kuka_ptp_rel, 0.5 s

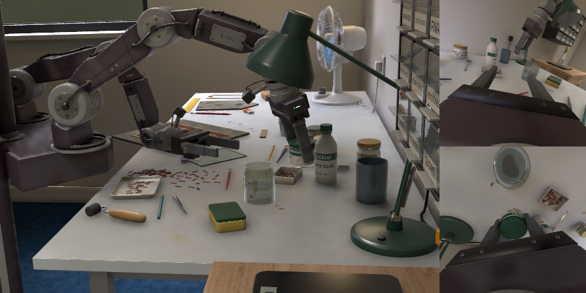R joints 50 46 63 11 58 145, 438 -578 115, 28 -8 -96, 34 94 2, 58. L joints -43 68 96 146 76 10, 404 -325 82, 25 -97 -1, -97 -25 1, 80. Torso joints 513. Camera -511 -1544 501, 57 78 -26, 80 -60 -4

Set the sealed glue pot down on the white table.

R: PTP_REL {A1 1.02, A2 13.09, A3 -8.49, A4 -4.11, A5 -7.02, A6 14.74}
R: GRIP(47.7)
L: PTP_REL {A1 0.02, A2 -0.04, A3 0.13, A4 -0.01, A5 0.11, A6 -0.05}
